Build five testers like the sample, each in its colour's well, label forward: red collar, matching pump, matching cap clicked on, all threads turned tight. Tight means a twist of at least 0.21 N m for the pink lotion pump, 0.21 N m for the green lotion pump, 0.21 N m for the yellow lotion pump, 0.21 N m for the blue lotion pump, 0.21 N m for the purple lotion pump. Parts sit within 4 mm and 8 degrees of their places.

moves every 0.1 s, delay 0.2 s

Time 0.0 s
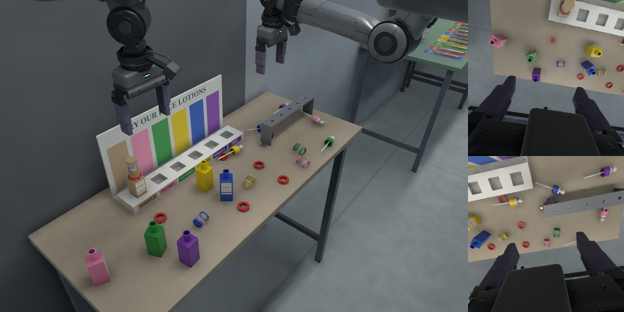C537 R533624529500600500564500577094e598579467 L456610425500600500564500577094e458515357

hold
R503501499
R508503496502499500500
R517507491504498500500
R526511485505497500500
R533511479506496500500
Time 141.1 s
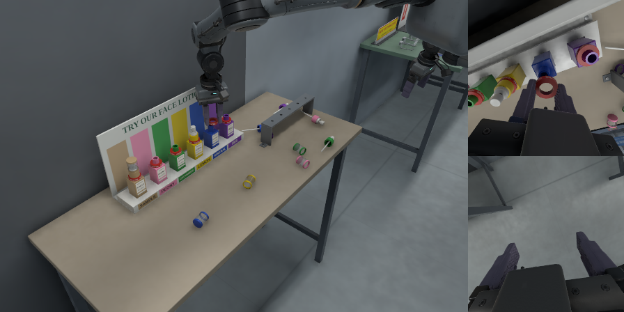C537 R678672581498598520578489561094e732625497 L485667516500600500596500527033e509559459

hold
L500500500
hold
hold
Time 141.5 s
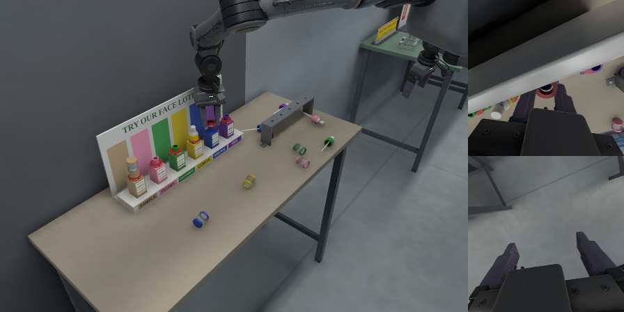C537 R678672581498598520578489561094e732625497 L484670516500600500596500527033e509559460

hold
L500503500
L499506499
L500505499
hold
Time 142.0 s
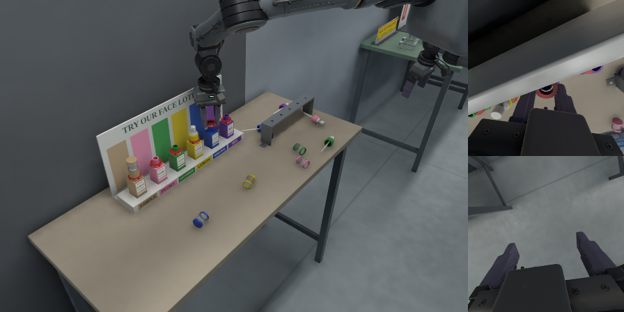C537 R678672581498598520578489561094e732625497 L484670516500600500596500527033e509560460

L500500500
hold
hold
L500504501
L500508501
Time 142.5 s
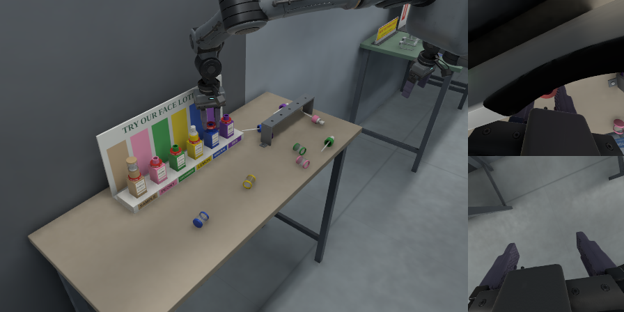C537 R678672581498598520578489561094e732625497 L484671516500600500596500527033e509560460

L501509500
L500508500
L500506500
L500503500501500500513
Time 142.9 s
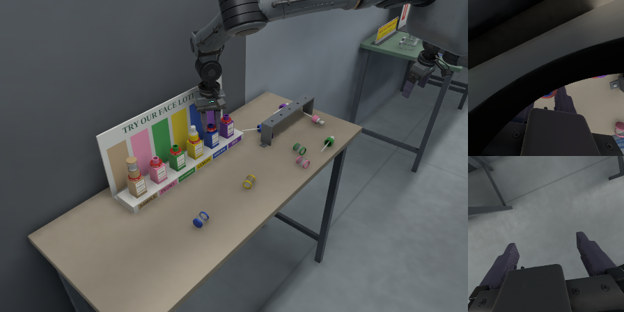C537 R678672581498598520578489561094e732625497 L484675516500600500596500527033e509561462

L500501500
hold
hold
hold
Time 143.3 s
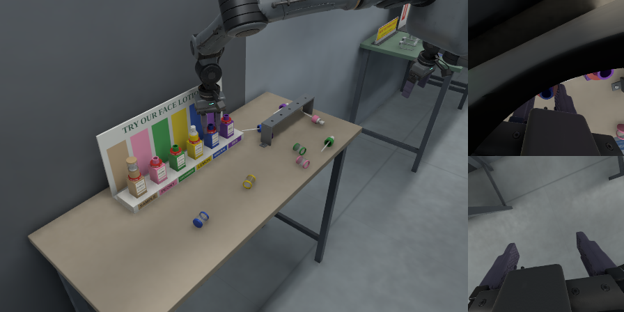C537 R678672581498598520578489561094e732625497 L484676516500600501596500527034e509562462

hold
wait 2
L500493500
L502486501
L513481506500503500500
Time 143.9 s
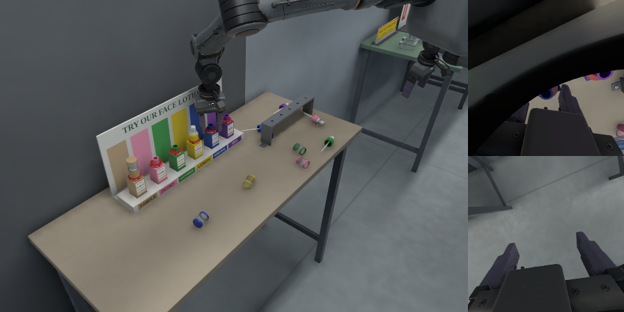C537 R678672581498598520578489561094e732625497 L484675516500600501596500527046e509561461

L528481511500507500500
L539488516500515501500e499492500
L544496519501522502500e499497505
L546499520501529502500
